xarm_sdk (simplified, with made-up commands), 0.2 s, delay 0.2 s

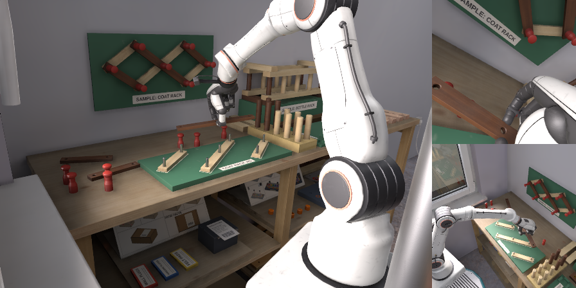R 667 -330 101, -3 -12 -99, 81 -58 5, 12, tips 25 43 154, 26 89 156, 9 64 89, -14 61 79, -31 59 73. Base. Camera -72 601 444, 59 -74 -34, -77 -63 3
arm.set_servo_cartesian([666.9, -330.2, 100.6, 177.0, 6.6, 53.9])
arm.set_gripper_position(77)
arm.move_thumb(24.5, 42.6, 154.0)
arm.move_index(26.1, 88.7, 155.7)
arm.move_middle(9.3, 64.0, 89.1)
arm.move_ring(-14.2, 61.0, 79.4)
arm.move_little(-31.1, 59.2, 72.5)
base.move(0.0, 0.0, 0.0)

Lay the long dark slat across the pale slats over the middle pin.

arm.set_servo_cartesian([606.6, -265.6, 78.5, 179.1, 3.8, 44.7])
arm.set_gripper_position(0)
arm.move_thumb(26.7, 63.4, 144.9)
arm.move_index(28.9, 69.2, 145.8)
arm.move_middle(9.3, 63.4, 89.5)
arm.move_ring(-14.4, 61.4, 78.9)
arm.move_little(-30.5, 59.2, 72.6)
